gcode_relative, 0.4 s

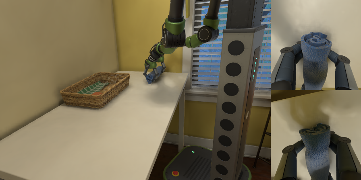R 534 -259 807, 1 0 -100, -96 -28 -1, 23, tips 0 -19 146, 12 20 147, -12 21 146. L 476 -71 805, 1 0 -100, 96 28 1, 24, tips 0 21 146, 12 -21 147, -12 -21 147. Base. Camera -321 984 1220, 63 -69 -35, -75 -65 -7

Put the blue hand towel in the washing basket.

T1 G91 G1 X23.8 Y15.8 Z53.3 A0.8 B-3.7 C-0.5 S20.1
T2 G91 G1 X25.4 Y15.7 Z53.9 A1.1 B-3.6 C-0.1 S22.1
